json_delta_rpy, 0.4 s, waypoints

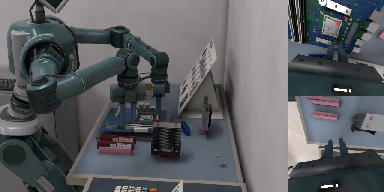R 303 -395 154, 0 0 -100, 100 4 0, 21. L 474 -88 62, 0 0 -100, 23 97 0, 13. Base. Camera 101 -1721 708, 18 93 -33, 98 -19 0

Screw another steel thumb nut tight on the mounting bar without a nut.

{"right": {"position": {"x": -0.4, "y": 0.1, "z": -0.1}}, "left": {"position": {"x": -1.0, "y": 0.1, "z": 0.9}, "rotation": {"roll": 0.0, "pitch": -0.1, "yaw": -45.7}, "grip": 0.08}, "base": {"forward": -0.1, "left": -0.1, "turn_left": 0.0}}
